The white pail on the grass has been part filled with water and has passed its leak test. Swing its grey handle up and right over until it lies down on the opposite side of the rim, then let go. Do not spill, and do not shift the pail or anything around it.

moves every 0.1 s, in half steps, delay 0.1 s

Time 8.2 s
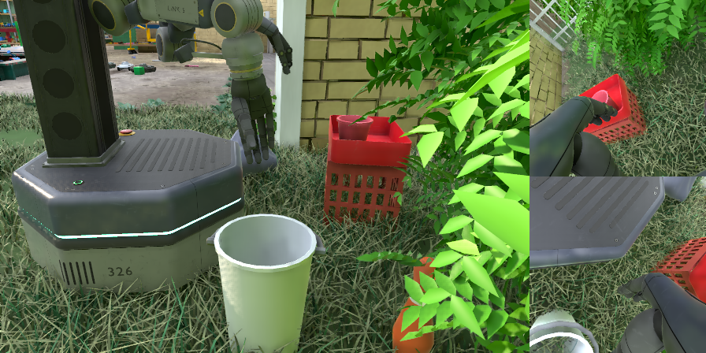C522 R496550417519584450498552586096t515488623i521603625m504606625r487607622l472604602e427487459 L500517467500600500400500491096t515512623i521394624m504394625r487393622l472396602e439507522

hold
hold
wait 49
done
